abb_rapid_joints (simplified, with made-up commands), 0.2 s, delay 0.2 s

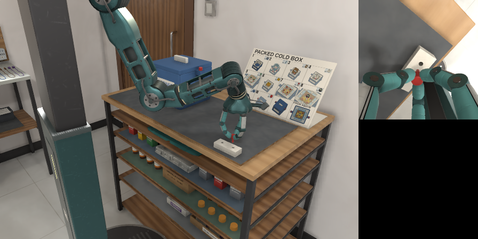R joints 44 16 101 30 -96 129, 399 -249 940, -8 -3 -100, -96 -27 8, 10, tips 0 -14 150, 10 6 151, -13 7 151. Torso joints 775. Base. Camera -265 -881 1438, 50 75 -44, 83 -56 0
MoveAbsJ [44.1,15.6,101.1,29.8,-95.9,128.8], v10, fine, tool0;
g_MoveTo 10.1;
Set_thumb [0.0,-13.9,150.3];
Set_index [9.8,5.6,150.6];
Set_middle [-12.9,7.4,151.3];
Set_torso [774.9];
Set_base [0.0,0.0,0.0];

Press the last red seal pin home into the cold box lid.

MoveAbsJ [33.7,17.9,110.2,31.5,-104.9,135.9], v300, fine, tool0;
g_MoveTo 31.2;
Set_thumb [0.0,14.7,131.5];
Set_index [-25.2,-13.4,117.6];
Set_middle [24.7,-13.6,116.8];
Set_base [-0.1,0.0,0.0];
